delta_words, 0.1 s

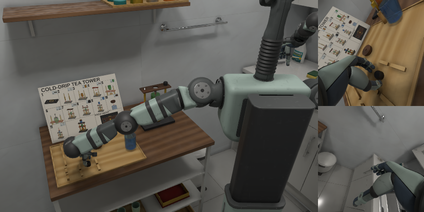R 610 451 1178, 0 100 0, 1 0 100, 81, tips 13 -10 103, 18 89 104, 3 90 105, -11 90 102. L -336 842 889, -1 100 0, 2 0 -100, 35, tips 13 -16 105, 20 -63 105, 5 -63 105, -8 -33 55. Base. Camera 879, 0 52 85, 100 0 0

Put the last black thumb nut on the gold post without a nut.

R right 0 tipaway 0 L down 15 away 1 tipaway 0 close 1t500500500i500500500m501500499r500500499 B500500500
